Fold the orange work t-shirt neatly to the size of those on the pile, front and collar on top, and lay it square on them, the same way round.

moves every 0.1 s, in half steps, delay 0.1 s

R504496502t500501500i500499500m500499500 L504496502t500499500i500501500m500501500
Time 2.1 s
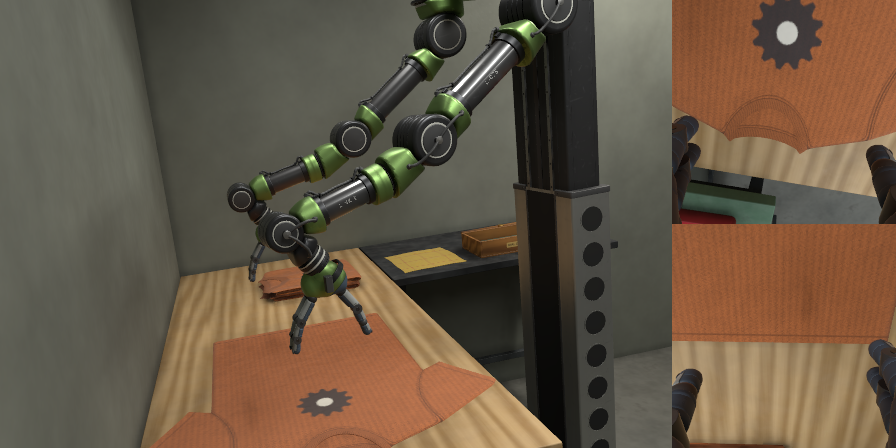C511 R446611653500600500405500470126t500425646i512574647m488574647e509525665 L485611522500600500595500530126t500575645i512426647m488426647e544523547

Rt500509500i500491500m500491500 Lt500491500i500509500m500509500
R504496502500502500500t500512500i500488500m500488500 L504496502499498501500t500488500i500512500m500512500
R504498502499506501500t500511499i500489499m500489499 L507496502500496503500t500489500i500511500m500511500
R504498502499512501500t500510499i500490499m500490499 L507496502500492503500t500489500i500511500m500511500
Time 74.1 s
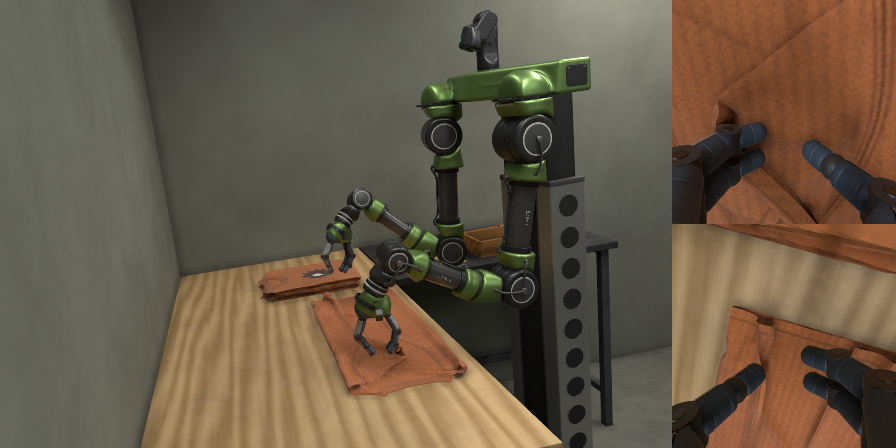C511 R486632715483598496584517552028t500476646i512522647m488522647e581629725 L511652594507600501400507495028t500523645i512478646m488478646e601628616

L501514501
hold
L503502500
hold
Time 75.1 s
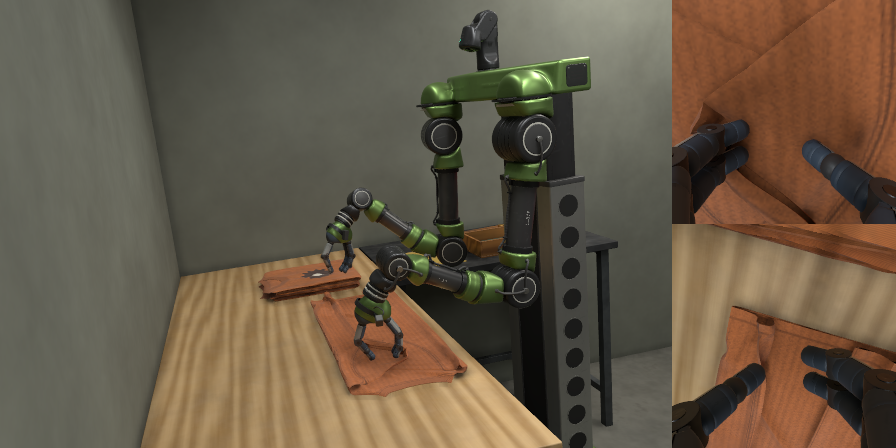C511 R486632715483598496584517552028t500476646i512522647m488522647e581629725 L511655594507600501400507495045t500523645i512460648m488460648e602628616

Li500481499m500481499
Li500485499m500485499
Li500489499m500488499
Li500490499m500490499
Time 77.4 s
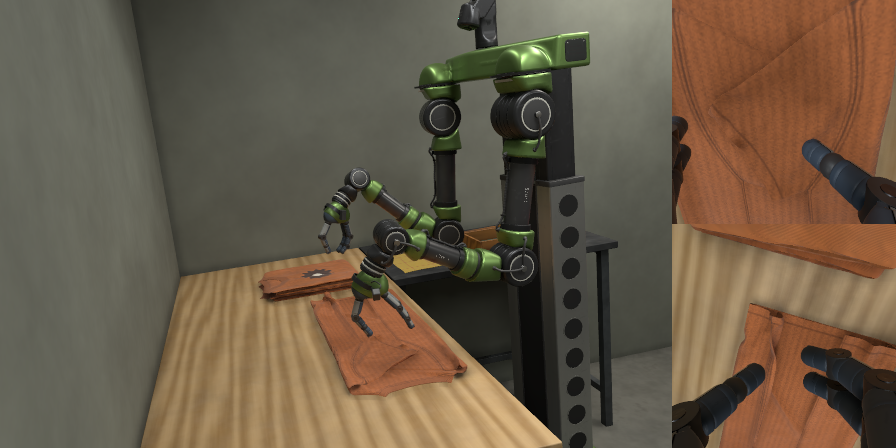C511 R486614715483598496584517552028t500476646i512522647m488522647e580615725 L511638594507600501400507495086t500523646i512419644m488420644e602614616

R501474501e508460500 L503472500e504460502
hold
hold
hold
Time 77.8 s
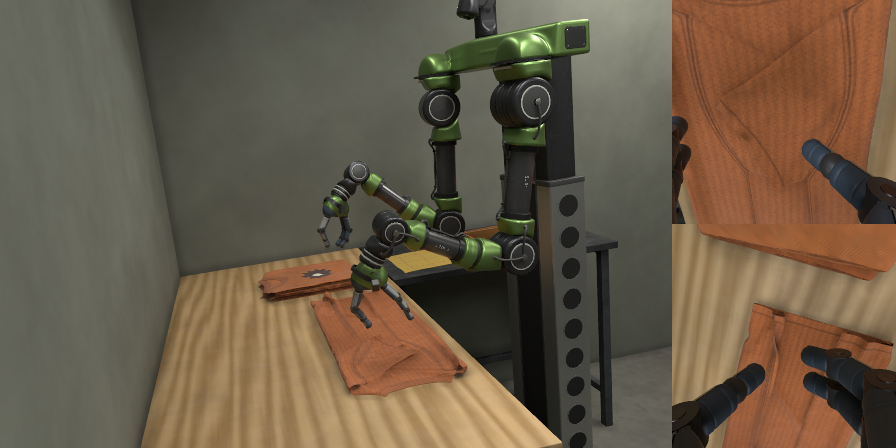C511 R486610715483598496584517552028t500476646i512522647m488522647e581608725 L511634594507600501400507495086t500523646i512419644m488420644e602607616

hold
hold
R506498500500498500500t500499500i500501500m500501500 L500498506500502500500t500504500i500508503m500508503
R506500500t500496500i500504500m500504500 L497498511500504500500i500517503m500516503
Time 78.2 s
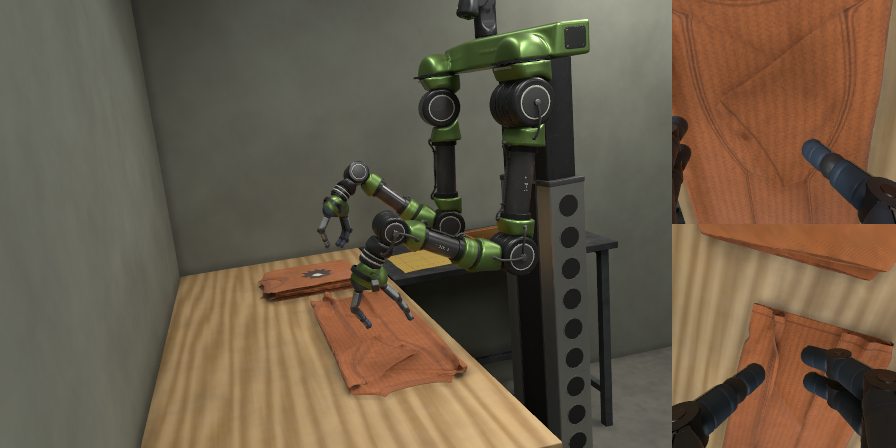C511 R486610715483598496584517552028t500476646i512522647m488522647e581608725 L511634594507600501400507495086t500523646i512419644m488420644e602607616

R510504502503494500500 L494496522500508500500t500503499i500517502m500517502
R513506502503492500500t500498500 L489496532500512503500i500512500m500513500
R517510501503488500500 L484496545500518503500i500510500m500511500
R521512502503486500500 L481494556500522503500i500511500m500511500
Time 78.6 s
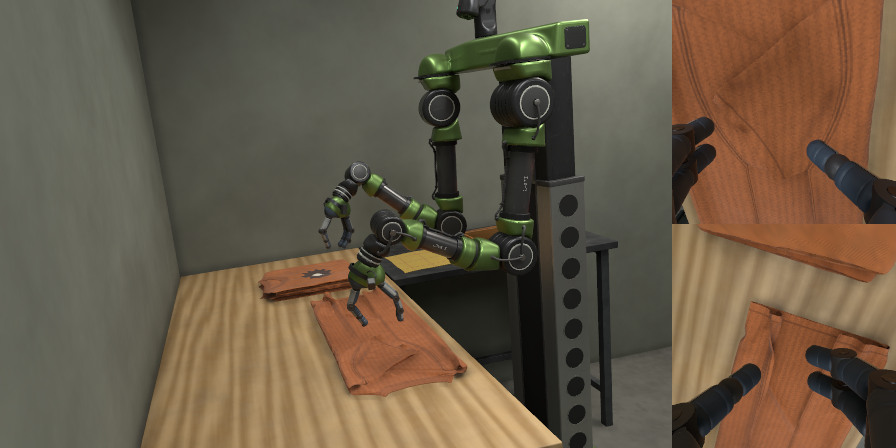C511 R488611715483599497582516555035t500473646i512525647m488526647e582608725 L509633598506600501400506500070t500527645i512439647m488440647e602607617

R524516502503482500500 L475494570501526504500i500511500m500512500
R528520504503480500500 L472494581501530504500i500511500m500511500
R532524503503476500500 L467494594501534504500i500511500m500511500
R535526503504474499500 L464494602501538504500i500511500m500512500
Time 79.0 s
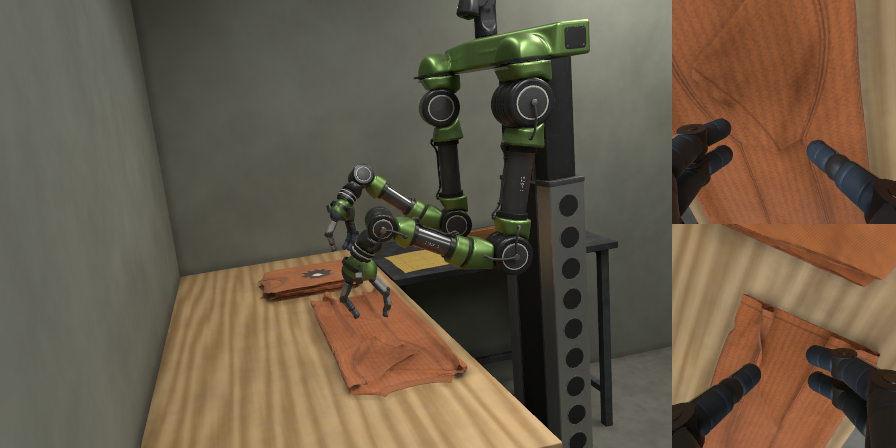C511 R492614715483599497575515564036t500473646i512526647m488526647e587607725 L504633611504600500402504517057t500527645i512452647m488453647e600606618

R538528503504472499500 L461496610501542504500i500511500m500512500
R538530503504470499500 L458496616501542504500i500512500m500512500
R538532503504468499500 L459496617503542503500i500512500m500512500
R538532503506466500500 L461496616503542503500t500497499i500502499m500502499
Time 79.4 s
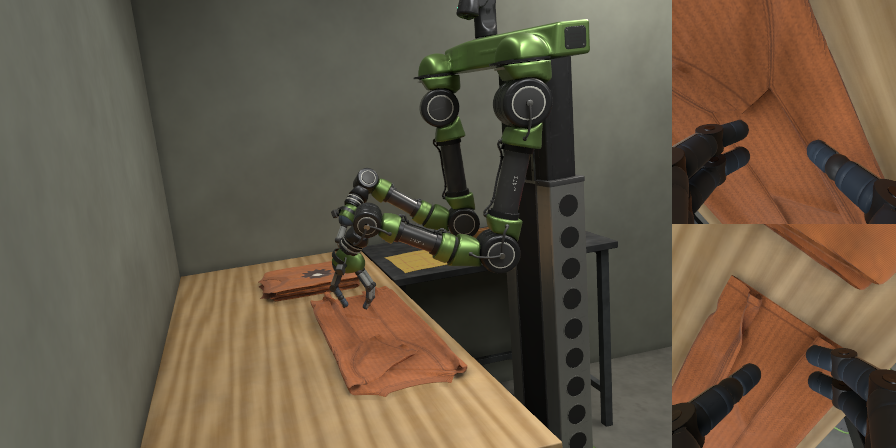C511 R498620716484599497563512577036t500473646i512526647m488526647e593607724 L496632631502600499409503541043t500527645i512466647m488467647e594605620

R537532504506466500500 L461498613503542503500t500487497i500508498m500508498
R535532503504468499500 L464498611501540504500t500499500i500502500m500502500
R535532503504468499500 L465498609501540501500t500494499i500509499m500509499
R534532501506468497500 L465500606501538501500t500507502i500502501m500500501
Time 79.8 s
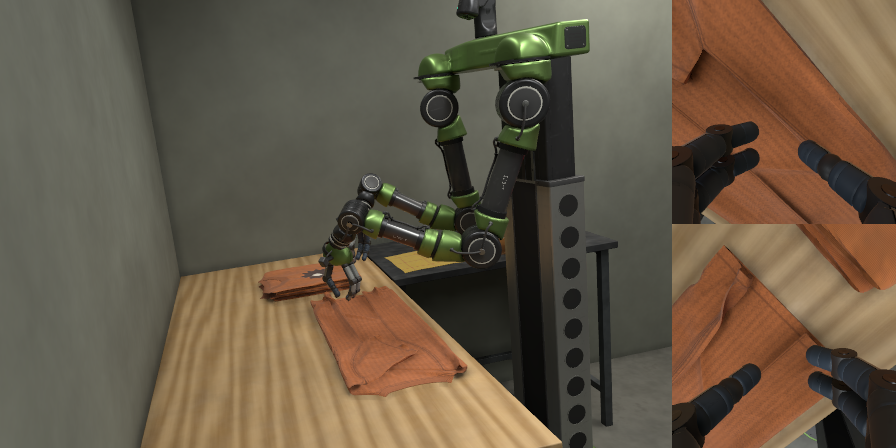C511 R504626716485599497546510588036t500473646i512526647m488526647e599606723 L489632652501600499423501563030t500521644i512472646m488474646e585602625

R532532503506468497500 L465504604501538501500
R530532502504468499500 L468510601501536501500
R531534501504468499500 L470514599503536500500
R531534501504468499500 L470518597503534500500
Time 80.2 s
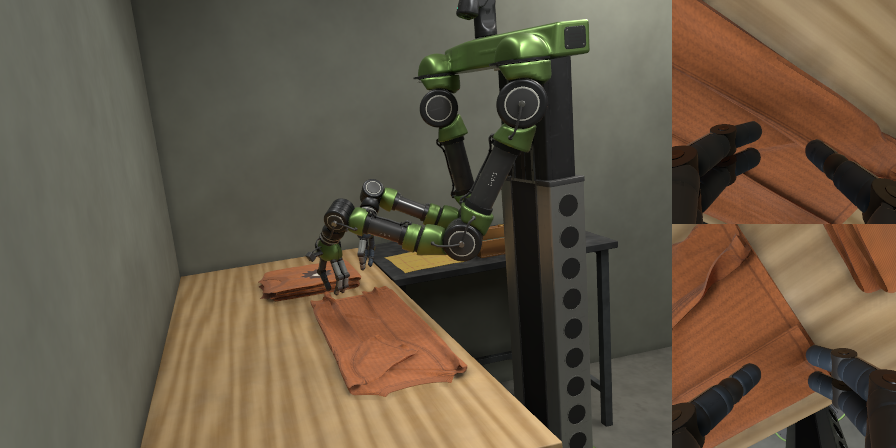C511 R510632717487599497527506596036t500473646i512526647m488526647e602605722 L483633670500600499440501580034t500526646i512474647m488474647e575598632

R530532500504468499500 L470522594500534500500t500501500
R528532501504468499500 L473526591500532500500
R525532501504468496500 L474528587501530501500
R524530502504470496500 L476530580501528501500
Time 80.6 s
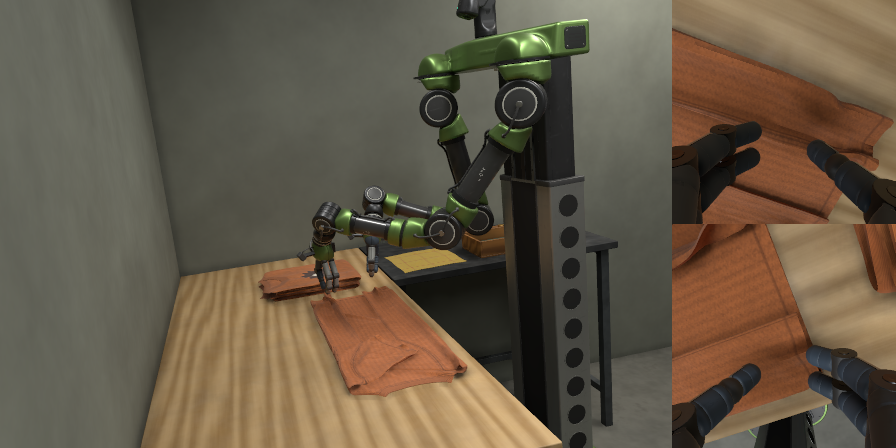C511 R515638717488599497507503600036t500473646i512526647m488526647e605605721 L477638687501600499457502590035t500527646i512474647m488474647e565591639

R521528499503474497500 L479528571501526501500
R518524499503476500500 L482526563501522501500
R516522499501480499500 L487524553503518500500
R514518500501482499500 L490520542501516501500
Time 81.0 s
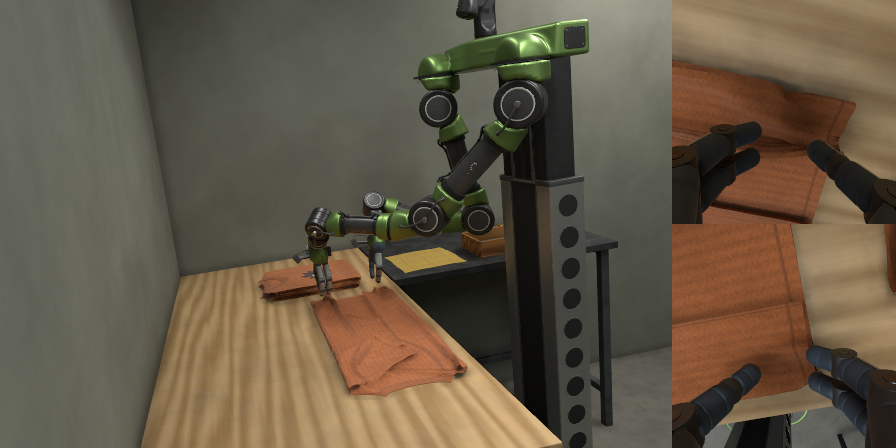C511 R518643717490599498491501600036t500473646i512526647m488526647e606604721 L473643700500600499472501596036t500527646i512474647m488474647e557583647

R513514499501486499500 L493516534501514501500
R510510499501488499500 L495512527501510501500
R507506499501492499500 L495508518500506500500
R504504499 L497504511500504500500
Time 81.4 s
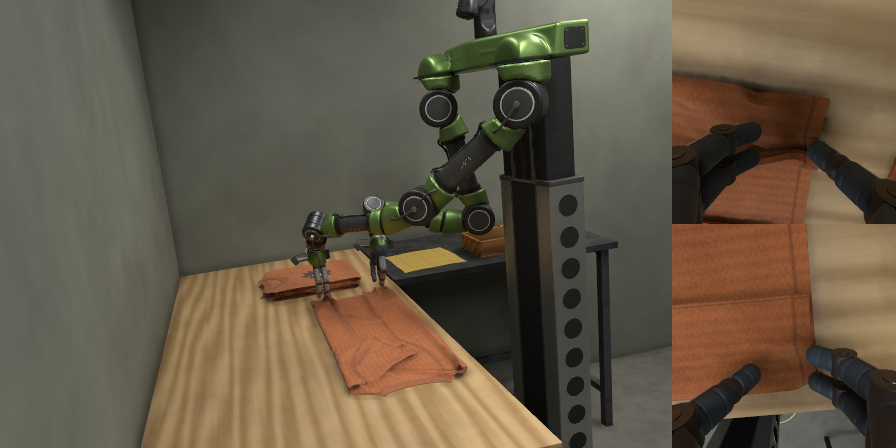C511 R520646718491600498482501598036t500473646i512526647m488526647e606604721 L471647707500600499480501598036t500527646i512474647m488474647e551576652

hold
hold
L504500499
hold
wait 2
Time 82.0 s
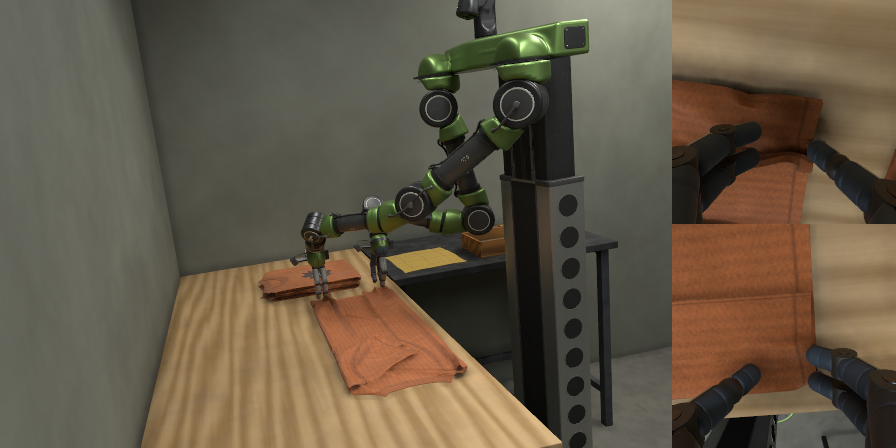C511 R520647718492600498481500598036t500473646i512526647m488526647e606604721 L471647708500600499481501598036t500527646i512474647m488474647e549573653

hold
L503498497
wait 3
R503502500500498500500 L503500497
R503506500501498499500 L503504497
R501514499502500496500 L503512497
R503520497502500496500 L501518499
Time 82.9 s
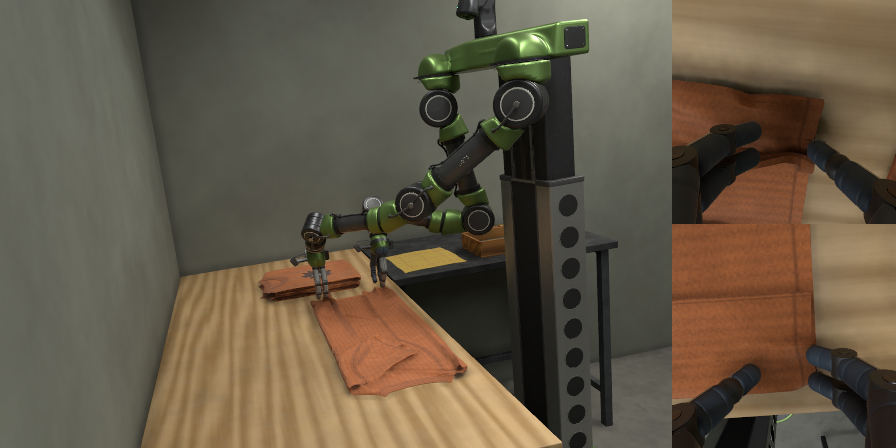C511 R520647718492600498480500598036t500473646i512526647m488526647e605604721 L471648708500600499481501598036t500527646i512474647m488474647e550573653

R502528496502500493500 L499524499
R503534497502500493500 L499530499
R501534499502500493500 L499528499
R501528499502500493500 L500526497
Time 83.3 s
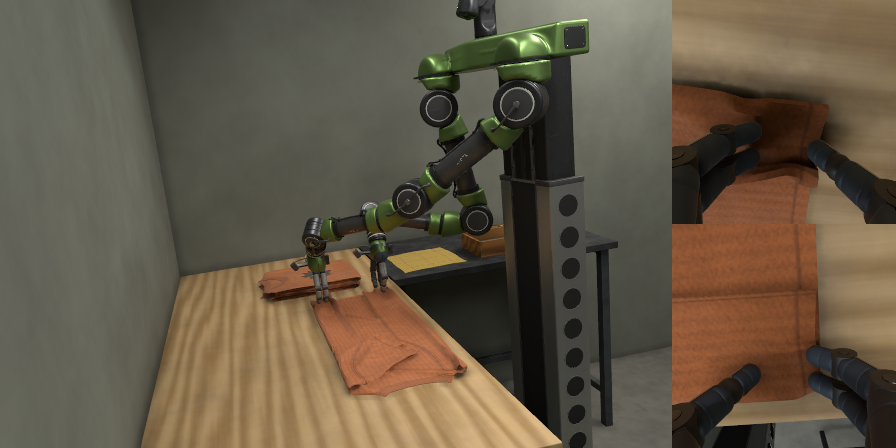C511 R520652717496600499480500598036t500473646i512526647m488526647e604605722 L470652708500600499481501598036t500527646i512474647m488474647e547570654

R501520499 L500518497
R501512499502500496500
R501508499 L503506497
Ri500501500
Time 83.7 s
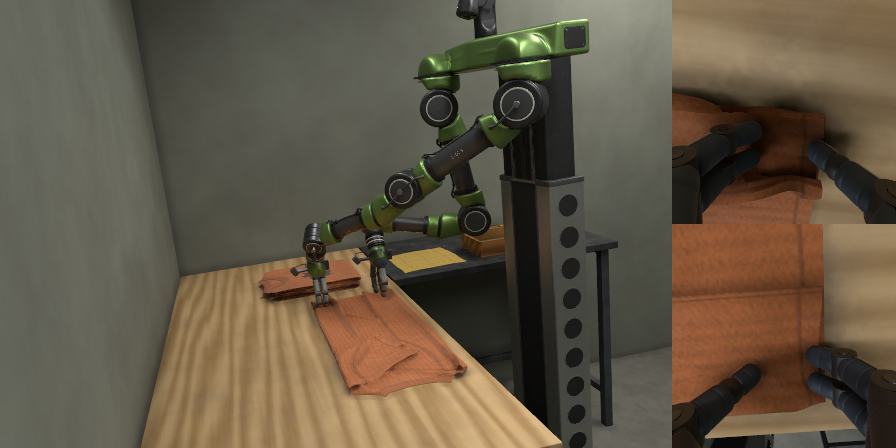C511 R520656717499600500480500598035t500473646i512525647m488526647e602605722 L470656708500600499481501598035t500527645i512474647m488474647e543563656

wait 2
Ri500501500
hold
Lt500501500
hold
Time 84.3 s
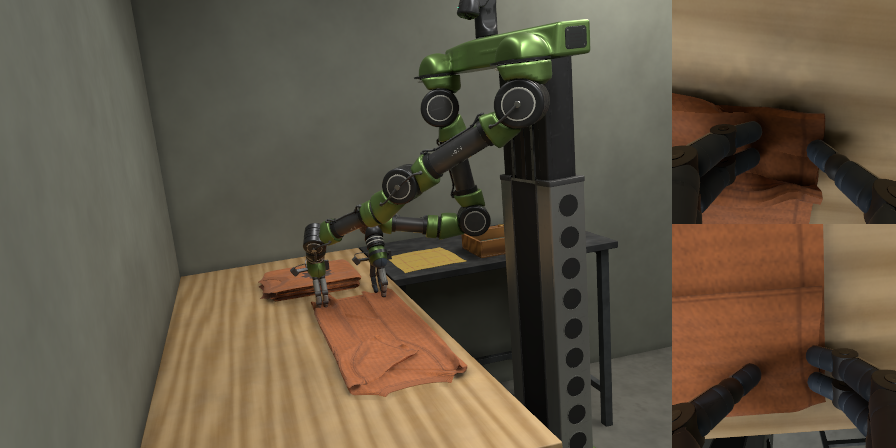C511 R520656717500600501480499598035t500473646i512526646m488526646e602605723 L470656708500600499481501598035t500527645i512474647m488474646e542560656

R503506497t500504499i500497500m500496500 Lt500496500i500504500m500504500
Rt500505500i500496500 L503504494i500505500m500505500
R503506494t500505500m500495500 L504504493t500496500i500505500
R504506493t500504500i500496500 L506504492t500496500i500505500m500505500
R505506490t500505500i500496500m500496500 L507504490t500496500i500505500m500505500
R505506490t500505500m500496500 L507504490t500496500i500505500
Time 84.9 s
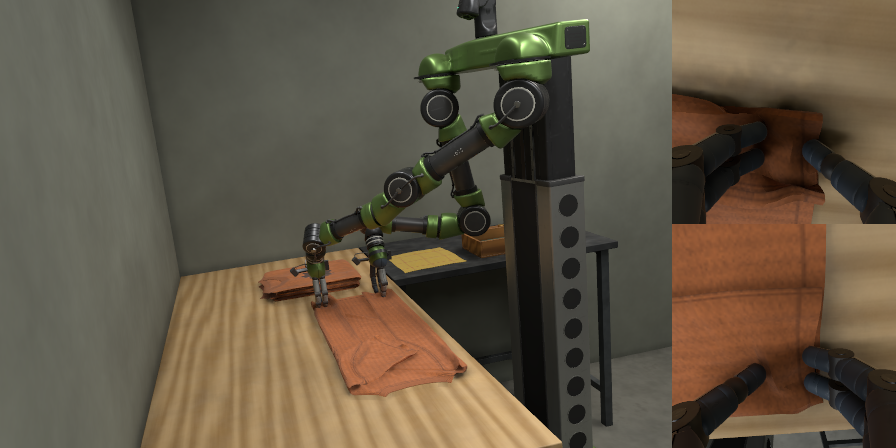C511 R520656717500600501480499598028t500478645i512522646m488522646e602605723 L470656707500600499481501598027t500523645i512479647m488478646e543563655

R506506492t500505500i500496500 L507504490t500496500i500505500m500505500
R504506493t500505500m500496501 L505504490t500496500i500505500
R504506493t500505500i500496501 L505504490t500496500i500505500m500504500
R506506492t500505500i500496500m500496500 L505504490t500495500i500505500m500504500
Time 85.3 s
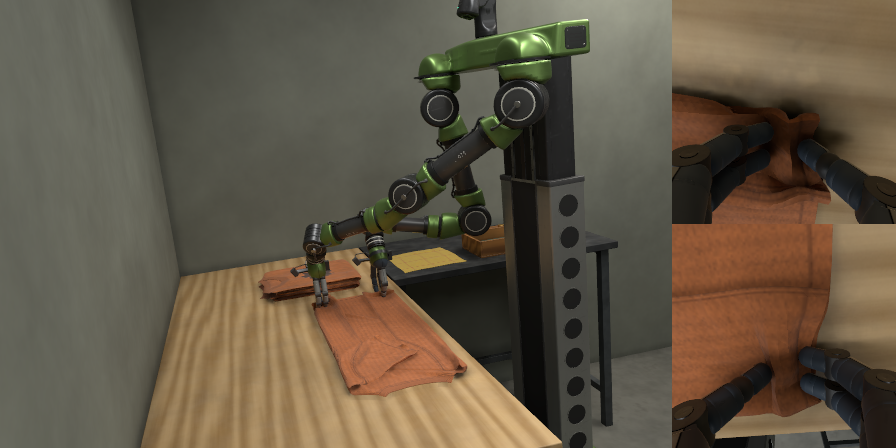C511 R520656716500600500480500598020t500482645i512520646m488519646e603605723 L470656706500600499481501598018t500519645i512484647m488483646e545567654

R505506490t500505500i500495500m500495500 L507504490t500495500i500505500m500504500
R505506490t500505500i500495500 L507504490t500495500i500506500m500504500
Rt500505500i500495500m500496500 L507504490t500495500i500506500m500504500
R504506496t500506500i500495500m500495500 Lt500494500i500506500m500504501
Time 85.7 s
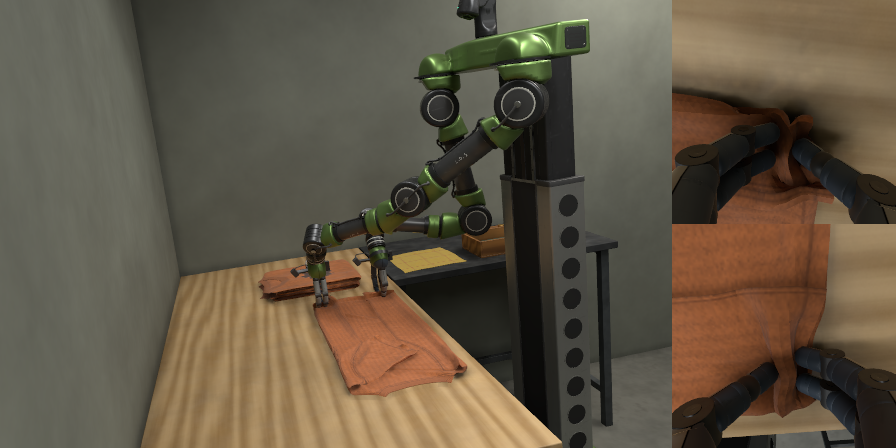C511 R521656714500600500480499598012t500487646i512517647m488516646e603605723 L470656705500600499481501598010t500515646i512489647m488487646e547570653

R504506496t500504500i500494500 Lt500494499i500506499m500504500
Rt500501499i500494499m500499500 Lt500499499i500506499m500505500
Ri500493499 Li500507499m500506499
Rt500515493i500489495m500489496
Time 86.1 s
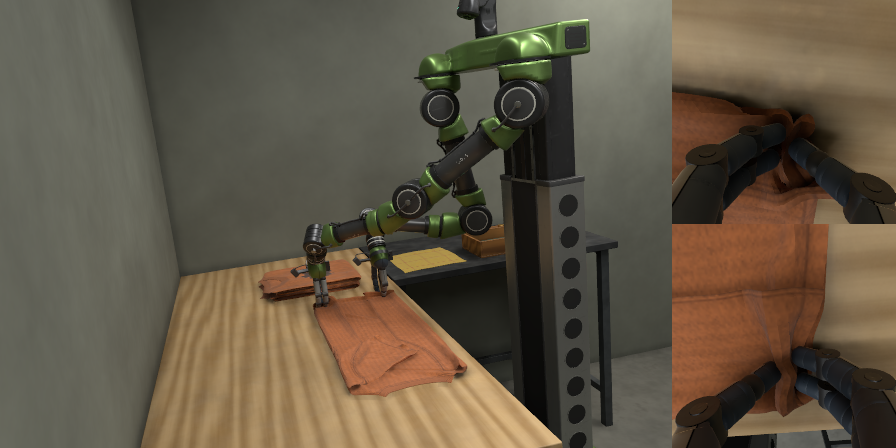C511 R521656714500600500480500598008t500489646i512514648m488516647e603605724 L470656704500600500481500598003t500513646i512493647m488490647e547571652

Rt500527485i500480490m500479491 Lm500506500
Rt500534477i500473485m500472486 Lt500499500
Rt500531479i500475487 Lm500506500
Rm500475488 L504506499t500491496i500508496m500507496
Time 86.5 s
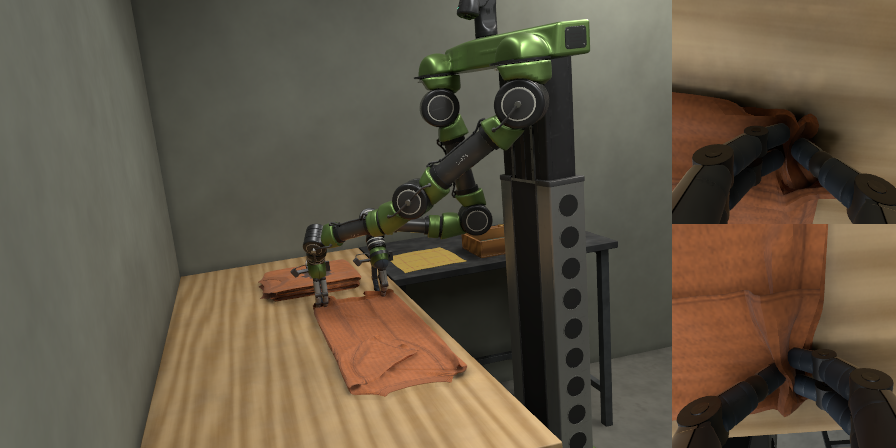C511 R521656714500600500480500598001t500494644i512511646m488512645e603605724 L470656704500600499481501598002t500515646i512496648m488494648e547571652

Lt500477489i500518491m500517491
Lt500467480i500527484m500525485
Lt500466478i500528482m500524485
hold
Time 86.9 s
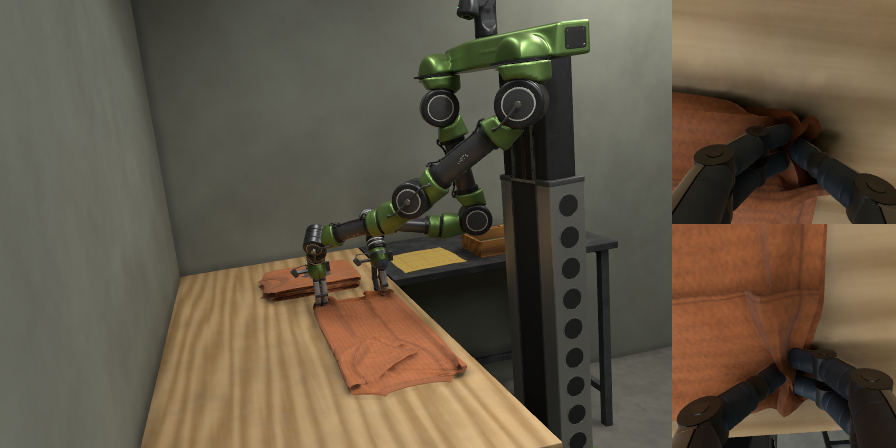C511 R521656714500600500480500598000t500494644i512511646m488512645e603605724 L470656704500600499481501598000t500511644i512498647m488499645e547570652

Lt500469480i500527483
hold
R503502500 L504502499
R503498500499500501500 L504496499
R503490497 L506488497
R504478496498500504500 L507478493
R505466490500500506500 L506464489
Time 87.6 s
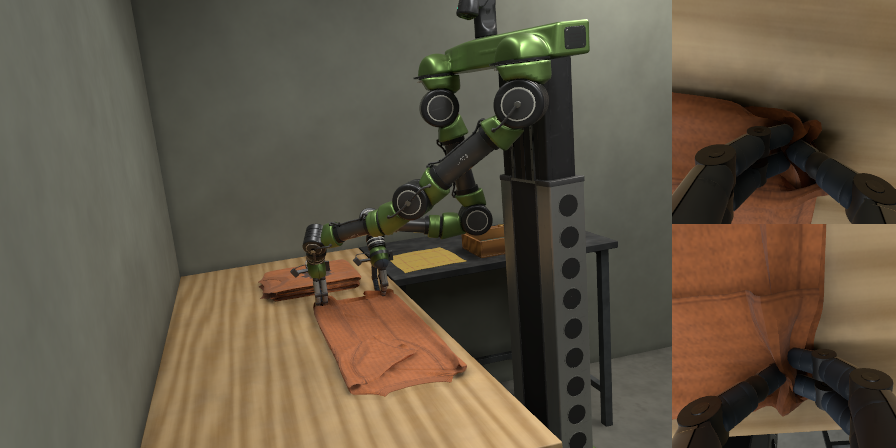C511 R521655714500600500480500598000t500494644i512511646m488512645e604605723 L470655704500600499481501598000t500510644i512499646m488499645e548572652

R508454485500500506500 L506452480
R508448473498500504500 L509446472
R510444461498500504500 L511444459
R512446451 L512446448
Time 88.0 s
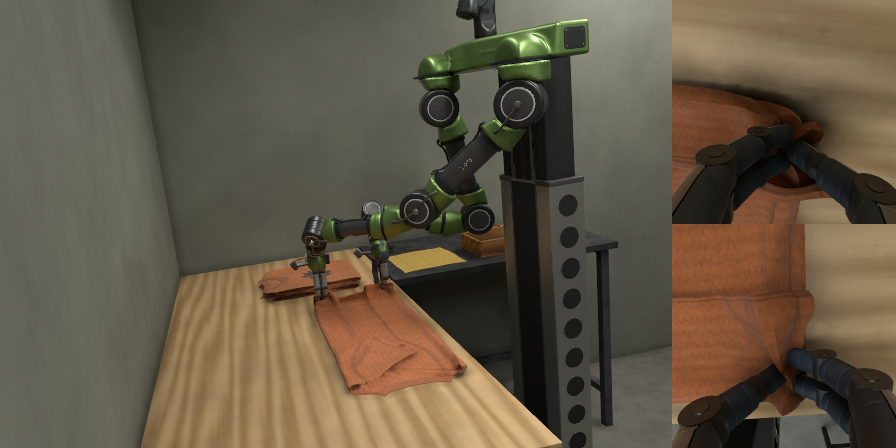C511 R522648711496600499480500598000t500494644i512511646m488512646e605605724 L471648701500600499481501598000t500510644i512499646m488499645e552578649

R515452442 L513452441
R515458437 L515458437
R515466434 L515466434
R515472431499500501500 L515470431
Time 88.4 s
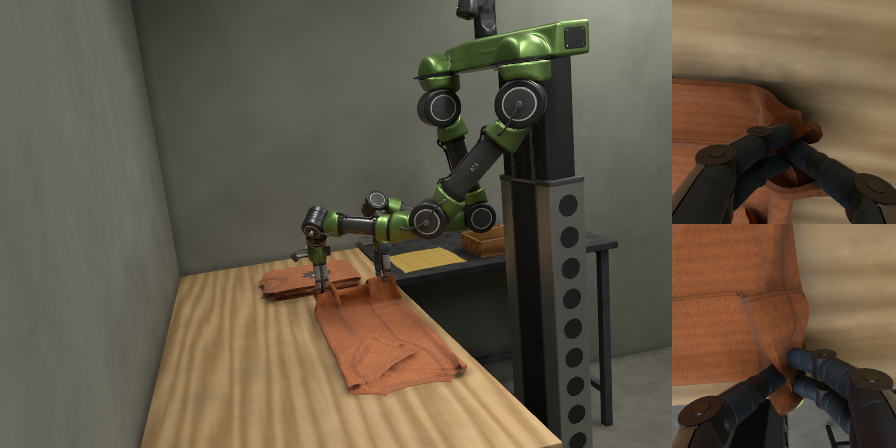C511 R524639702495600499480500598000t500494644i512511646m488512646e606604728 L473639691500600500481500598000t500510644i512499646m488499645e557584643

R515476431 L515476431
R515480434 L515480434
R515486442 L515488442
R513492455 L510492455
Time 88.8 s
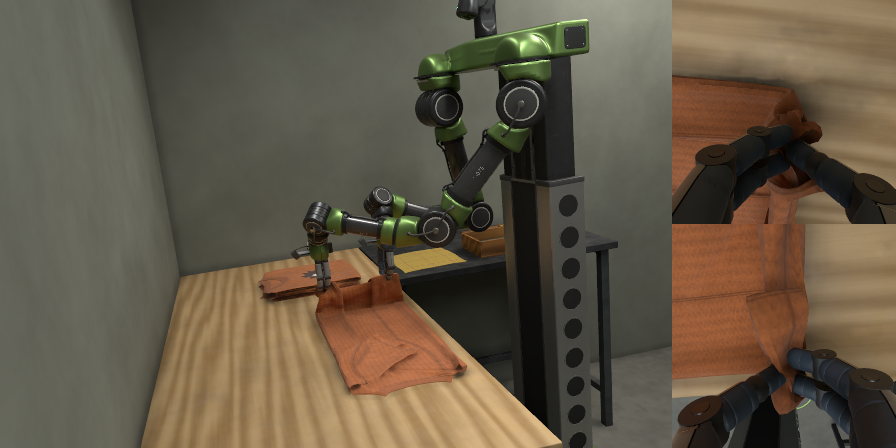C511 R526635690495600499480500598000t500494644i512511646m488512646e604605732 L475635679500600500481500598000t500510644i512499646m488499645e561589637

R508496468 L508496468
R506498480 L504496480
hold
L503498497
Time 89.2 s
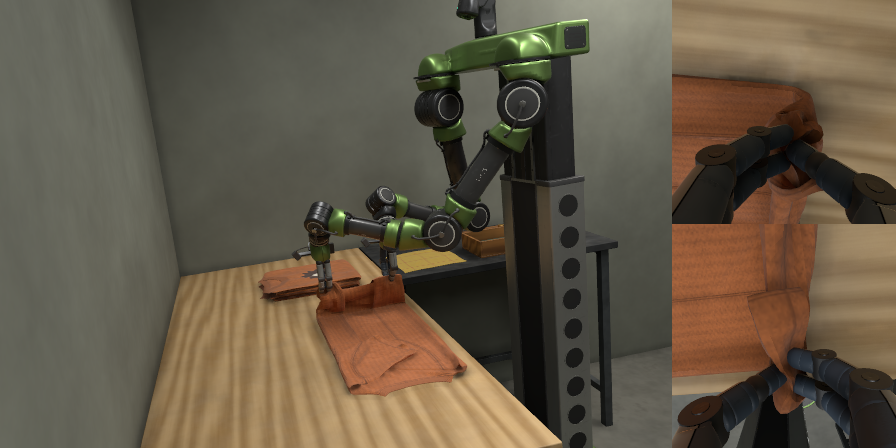C511 R527634683495600499480500598000t500494644i512511646m488512646e602605734 L477634673500600500481501598000t500510644i512499646m488499645e563591634

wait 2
R501498499
R501492499e497494500 L501492499e499492499
R501480499e497482500 L501480499e499480499
R503464500e497466500 L501462499e499464499
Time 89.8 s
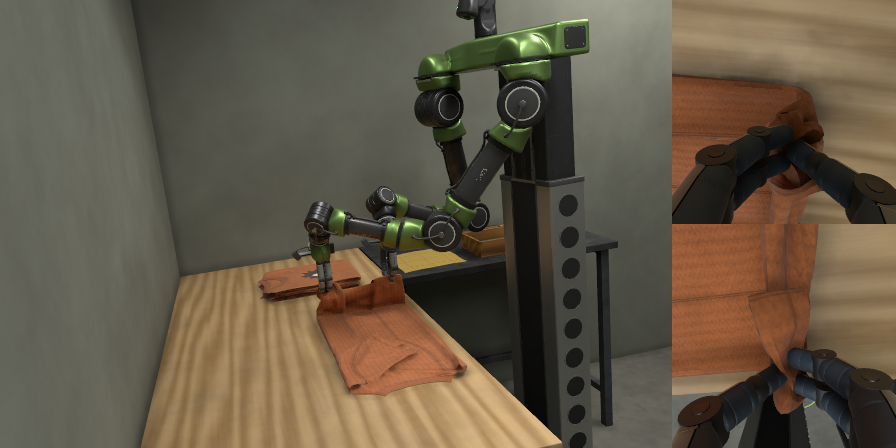C511 R527634683495600499480500598000t500494644i512511646m488512646e601605734 L477633672500600499481501598000t500510644i512499646m488499645e563590634

R503448500e496456498 L503448500e497454500
R503438500e494452497 L503438500e497448500
R501442499e494452497 L503442500e497448500
R501448499e496452498 L503448500e497450500
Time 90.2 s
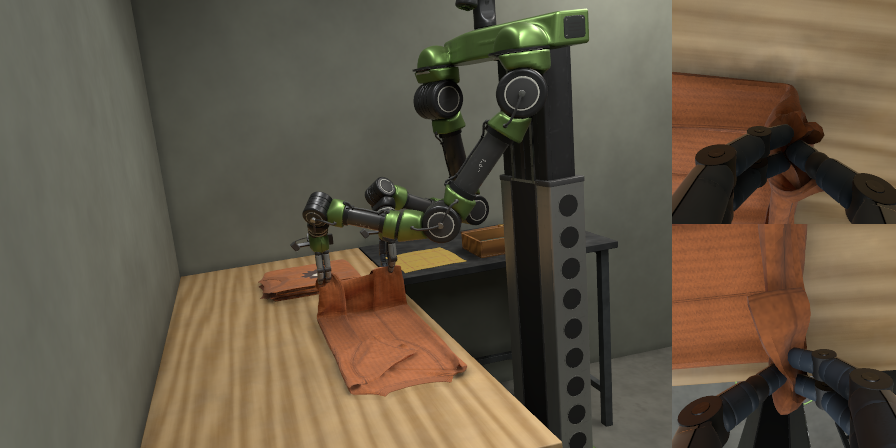C511 R527625683495600499480500598000t500494644i512511646m488512646e601598734 L477625672500600499481501598000t500510644i512499646m488499645e562583634

R501452499e497452500 L501452499e499450499
R503452500e499452499 L501452499e499450499
R503450500e497452500 L503448497e499450499
R504452499e499452499 L504450499e500450500
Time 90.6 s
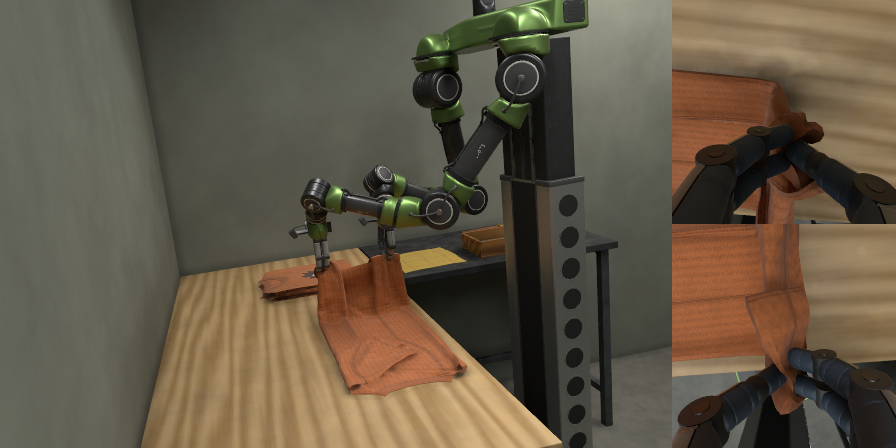C511 R527616683495600499480500598000t500494644i512511646m488512646e601589734 L476616672500600499481501598000t500510644i512499646m488499645e562574634

R503450497e497452500 L504450499e500450500
R501450499e497452500 L503450500e499450501
R501452499e499452499 L503452500e497450500
R503462500e501450501 L501462499e500452500
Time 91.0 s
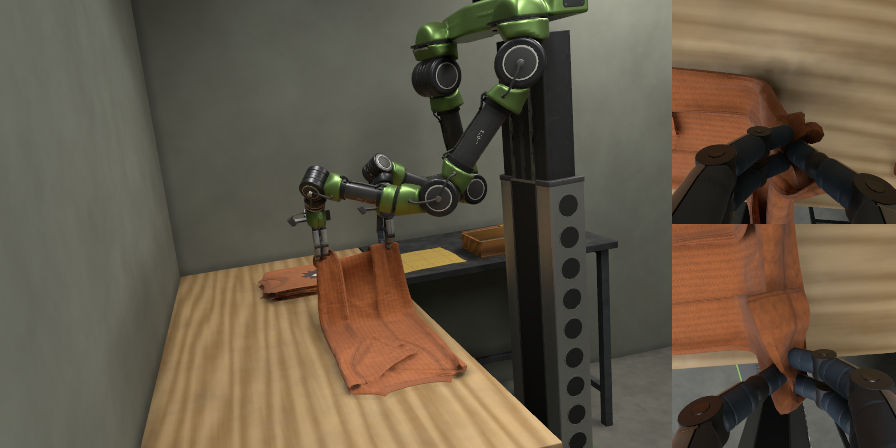C511 R527607683495600499480500598000t500494644i512511646m488512646e601580734 L477607672500600499481501598000t500510644i512499646m488499645e562566634

Re504464502 L501478499e500466500
R503492500
hold
hold
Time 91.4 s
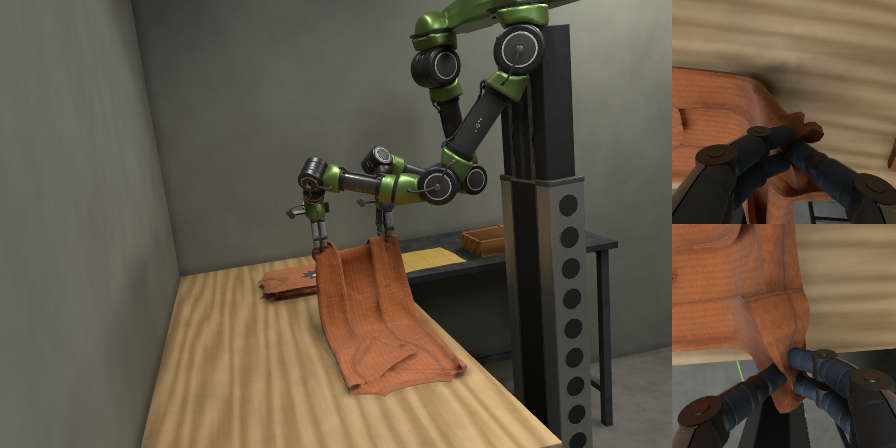C511 R527603683495600499480500598000t500494644i512511646m488512646e602574734 L477603672500600499481501598000t500510644i512499646m488499645e563559634

hold
hold
hold
hold
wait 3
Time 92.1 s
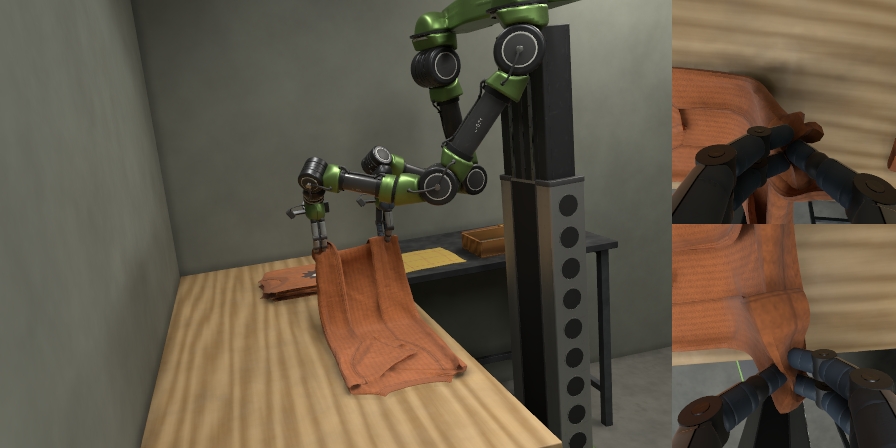C511 R527603683495600498480500598000t500494644i512511646m488512646e602574734 L477603672500600499481501598000t500510644i512499646m488499645e563559634

B500503500
B501512500
B503525500
B504537500
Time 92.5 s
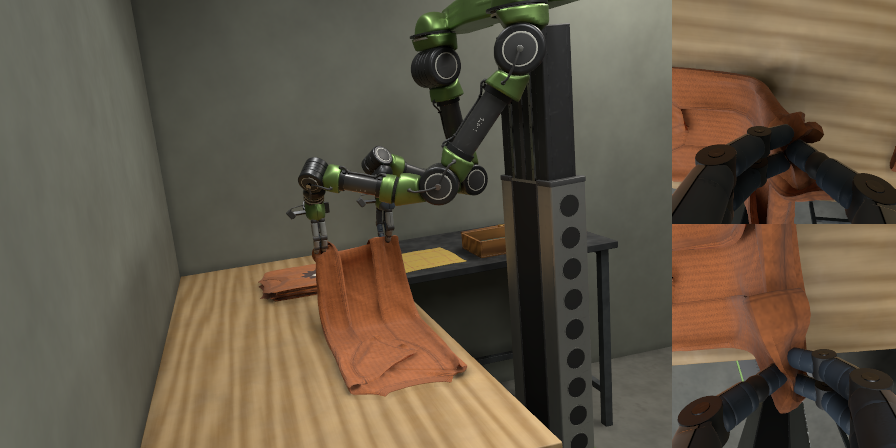C511 R528603681495600498480501598000t500494644i512511646m488512646e602574732 L477603670500600499481501598000t500510644i512499646m488499645e563559632

B505546500
B506554500
B506561500
L503498503 B506564500
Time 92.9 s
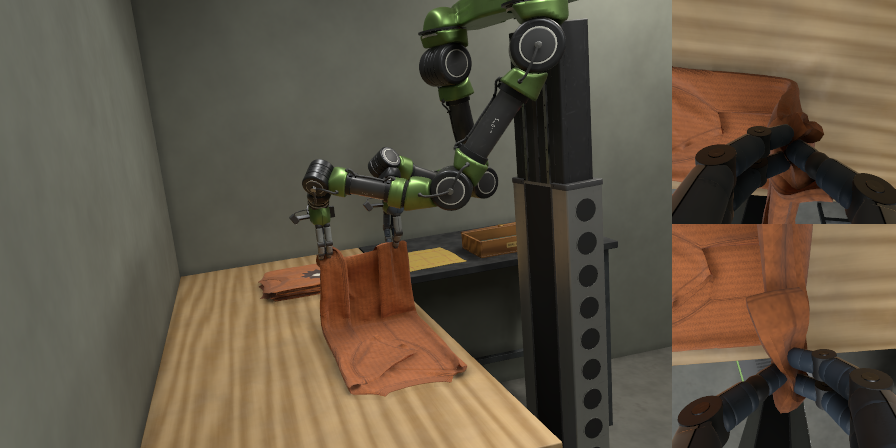C511 R532603658495600499480500598000t500494644i512511646m488512646e605574714 L481603648500600499481501598000t500510644i512499646m488499645e567560613

B507564500
B507562500
B506559500
B505553500
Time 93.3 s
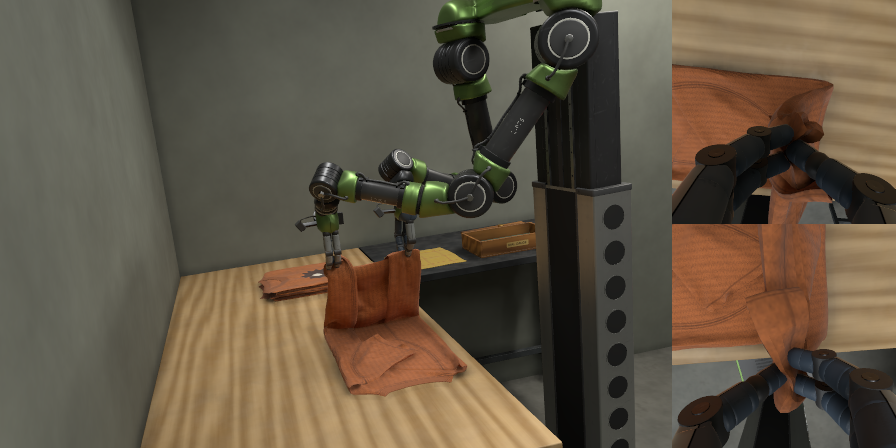C511 R538603631495600499480500598000t500494644i512511646m488512646e611574686 L487602621500600499481501598000t500510644i512499646m488499645e572559586

B505545500
B504535500
B502524500
B501511500
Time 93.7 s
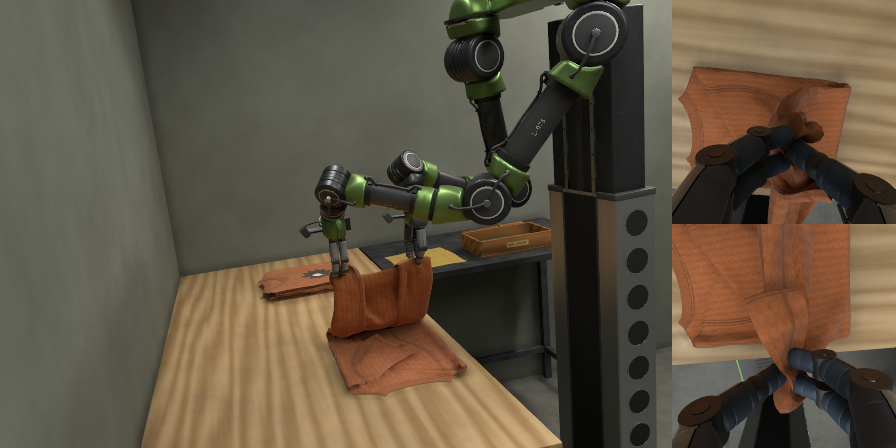C511 R541603612495600499480500598000t500494644i512511646m488512646e615574667 L491602602500600500481500598000t500510644i512499646m488499645e576559566

hold
hold
hold
hold
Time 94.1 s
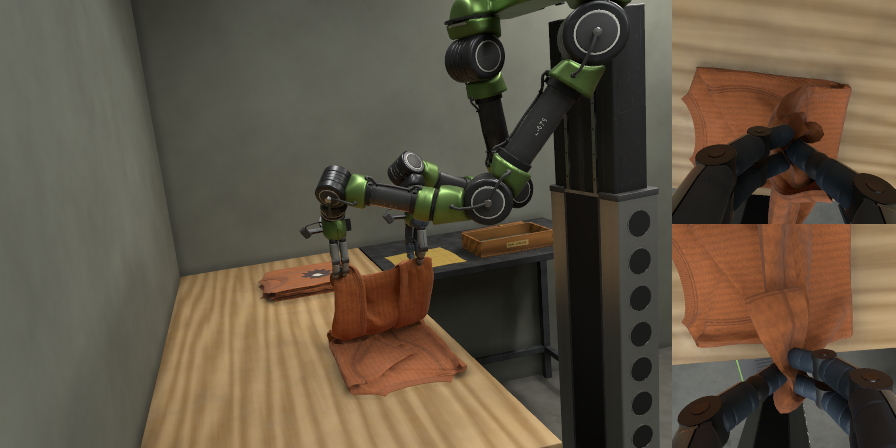C511 R541603613495600498480501598000t500494644i512511646m488512646e616574664 L491602603500600499481501598000t500510644i512499646m488499645e577559563

hold
B500500500
hold
hold
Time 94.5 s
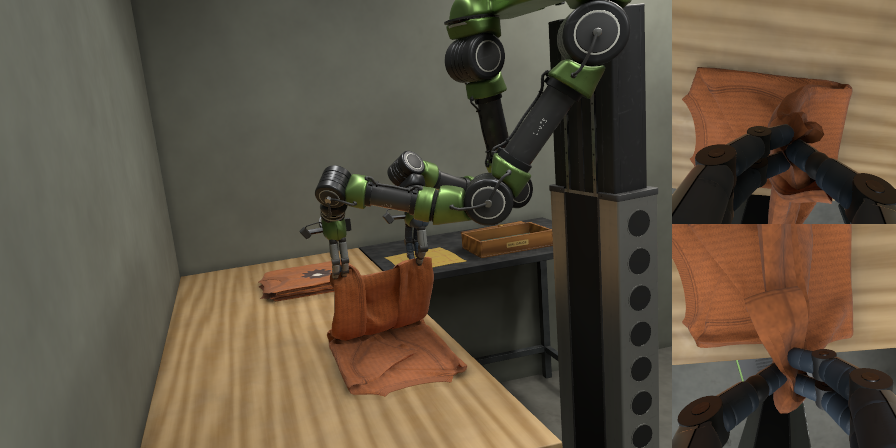C511 R541603612495600499480500598000t500494644i512511646m488512646e616574664 L491602602500600499481501598000t500510644i512499646m488499645e577559563

hold
hold
hold
hold
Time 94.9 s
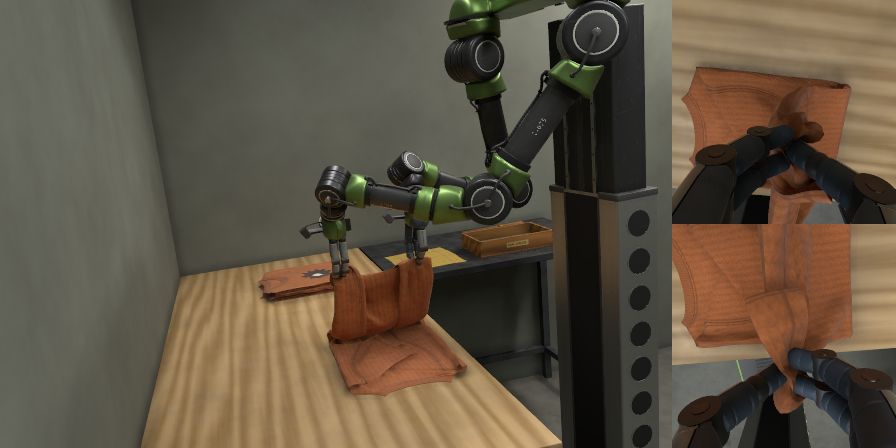C511 R541603613495600498480501598000t500494644i512511646m488512646e616574664 L491602602500600499481501598000t500510644i512499646m488499645e577559563

hold
hold
R504500496 L503500497
R504502493 L504502493
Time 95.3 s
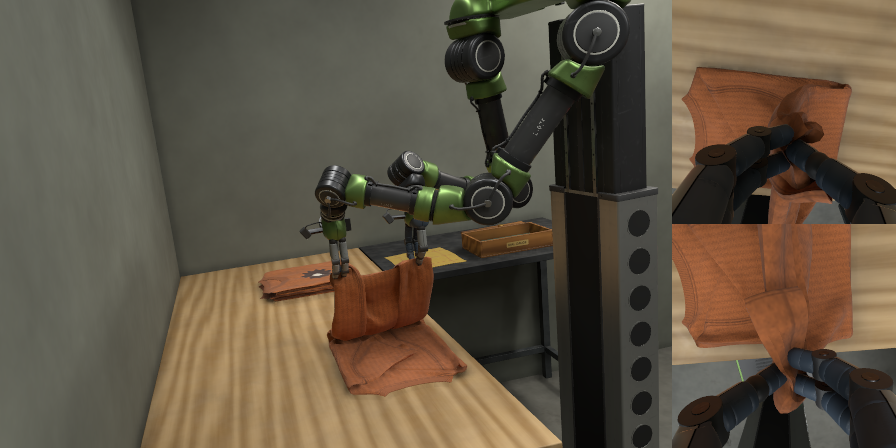C511 R541603612495600499480500598000t500494644i512511646m488512646e616574664 L491602602500600499481501598000t500510644i512499646m488499645e577559563

R506506483503500500500 L506504483503500500500
R508508476 L509508475
R508512465504500502500 L511514465504500502500
R510516458504500502500 L511518457504500502500
